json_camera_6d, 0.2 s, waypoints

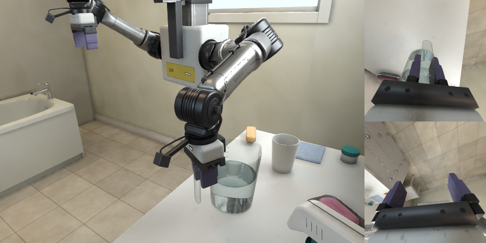R -346 -277 951, 3 92 40, -65 -28 70, 94. L 53 125 599, 12 89 43, -40 -35 85, 22. Camera 461, -3 -92 -40
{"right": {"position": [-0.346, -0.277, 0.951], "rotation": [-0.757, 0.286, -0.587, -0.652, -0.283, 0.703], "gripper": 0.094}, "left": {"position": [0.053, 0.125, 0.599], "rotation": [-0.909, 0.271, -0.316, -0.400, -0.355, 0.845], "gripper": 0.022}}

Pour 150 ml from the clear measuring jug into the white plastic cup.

{"right": {"position": [-0.346, -0.277, 0.950], "rotation": [-0.757, 0.285, -0.587, -0.652, -0.283, 0.703], "gripper": 0.094}, "left": {"position": [0.052, 0.116, 0.594], "rotation": [-0.907, 0.286, -0.308, -0.399, -0.354, 0.846], "gripper": 0.000}}
